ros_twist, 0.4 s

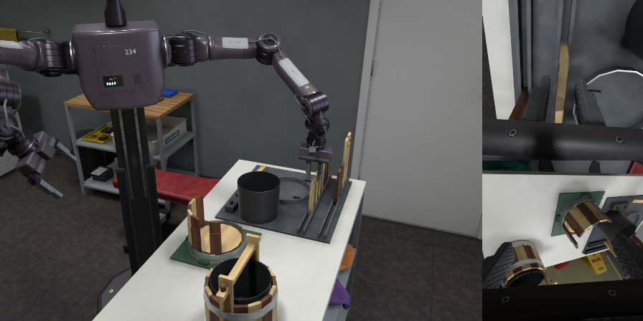R 537 -185 1216, -18 53 -82, -86 32 40, 110. L 358 625 990, 0 0 -100, -61 -79 0, 27. Base. Camera 1660 -6 1778, -86 24 -45, 27 96 -1

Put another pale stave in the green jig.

right_twist: {linear: {x: 0.001, y: 0.001, z: 0.000}, angular: {x: 0.00, y: 0.00, z: 0.00}}
right_gripper: {position: 0.110}
left_twist: {linear: {x: 0.001, y: 0.001, z: -0.064}, angular: {x: 0.00, y: 0.00, z: 0.00}}
left_gripper: {position: 0.000}
cmd_vel: {linear: {x: 0.000, y: 0.000}, angular: {z: 0.000}}
